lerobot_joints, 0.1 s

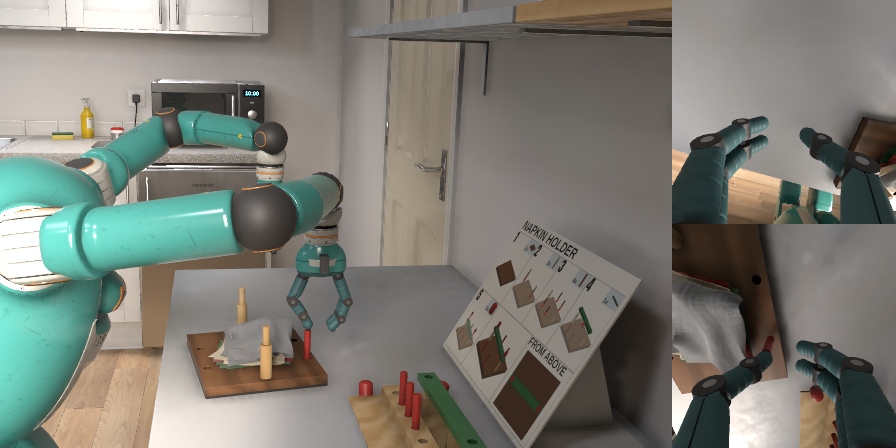R joints 123 51 -82 95 100 -86 71, 525 -66 90, 0 0 -100, 100 -1 0, 25, tips 0 -21 145, 12 22 147, -12 20 147. L joints 128 90 -88 112 -72 89 -26, 471 290 144, -1 0 -100, 26 -97 0, 34, tips 0 26 146, 12 -25 147, -12 -25 146. Torso joints 359. Base. Camera 295 -1336 559, 19 96 -22, 98 -19 3
{"right_j1.pos": 123.1, "right_j2.pos": 51.1, "right_j3.pos": -82.4, "right_j4.pos": 94.6, "right_j5.pos": 100.4, "right_j6.pos": -85.8, "right_j7.pos": 70.6, "right_grip.pos": 20, "right_thumb_x.pos": 0.0, "right_thumb_y.pos": -21.4, "right_thumb_z.pos": 145.0, "right_index_x.pos": 11.5, "right_index_y.pos": 21.6, "right_index_z.pos": 146.8, "right_middle_x.pos": -11.5, "right_middle_y.pos": 20.4, "right_middle_z.pos": 146.8, "left_j1.pos": 128.2, "left_j2.pos": 89.7, "left_j3.pos": -88.3, "left_j4.pos": 112.0, "left_j5.pos": -72.3, "left_j6.pos": 88.7, "left_j7.pos": -25.9, "left_grip.pos": 27, "left_thumb_x.pos": 0.0, "left_thumb_y.pos": 26.0, "left_thumb_z.pos": 145.5, "left_index_x.pos": 11.5, "left_index_y.pos": -24.9, "left_index_z.pos": 146.7, "left_middle_x.pos": -11.5, "left_middle_y.pos": -25.0, "left_middle_z.pos": 146.3, "t1.pos": 358.5, "forward.pos": 0.0, "left.pos": 0.0, "turn_left.pos": 0.0}

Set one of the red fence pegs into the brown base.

{"right_j1.pos": 122.5, "right_j2.pos": 51.1, "right_j3.pos": -82.7, "right_j4.pos": 94.8, "right_j5.pos": 99.9, "right_j6.pos": -85.4, "right_j7.pos": 70.7, "right_grip.pos": 20, "right_thumb_x.pos": 0.0, "right_thumb_y.pos": -21.7, "right_thumb_z.pos": 145.1, "right_index_x.pos": 11.5, "right_index_y.pos": 22.1, "right_index_z.pos": 146.7, "right_middle_x.pos": -11.5, "right_middle_y.pos": 20.8, "right_middle_z.pos": 146.9, "left_j1.pos": 128.2, "left_j2.pos": 89.6, "left_j3.pos": -88.3, "left_j4.pos": 111.8, "left_j5.pos": -72.3, "left_j6.pos": 88.7, "left_j7.pos": -26.0, "left_grip.pos": 27, "left_thumb_x.pos": 0.0, "left_thumb_y.pos": 26.3, "left_thumb_z.pos": 145.3, "left_index_x.pos": 11.5, "left_index_y.pos": -24.7, "left_index_z.pos": 146.8, "left_middle_x.pos": -11.5, "left_middle_y.pos": -25.2, "left_middle_z.pos": 146.2, "t1.pos": 358.4, "forward.pos": 0.0, "left.pos": 0.0, "turn_left.pos": 0.0}
